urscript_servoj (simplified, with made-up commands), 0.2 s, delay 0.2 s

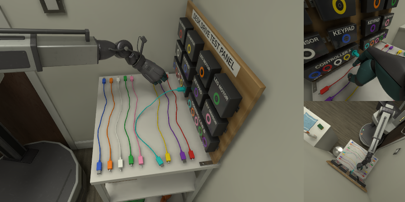R joints -31 79 162 -32 -38 103, 752 383 117, 35 55 -76, 79 -60 -8, 10, tips 14 27 122, 15 68 123, 6 36 86, -8 31 78, -18 33 69. Torso joints 646. Base. Camera 778 -288 644, -8 69 -72, 99 13 2
servoj([-0.5488, 1.3870, 0.162, -0.5595, -0.6574, 1.7897])
rq_move(228)
set_thumb([0.014, 0.027, 0.122])
set_index([0.015, 0.068, 0.123])
set_middle([0.006, 0.036, 0.086])
set_ring([-0.008, 0.031, 0.078])
set_little([-0.018, 0.033, 0.069])
set_torso([0.646])
set_base([0.000, 0.000, 0.0000])

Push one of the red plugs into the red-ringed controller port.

servoj([-0.5179, 1.3572, 0.177, -0.1584, -0.5045, 1.2447])
rq_move(229)
set_middle([0.006, 0.036, 0.087])
set_ring([-0.009, 0.031, 0.077])
set_little([-0.018, 0.033, 0.070])
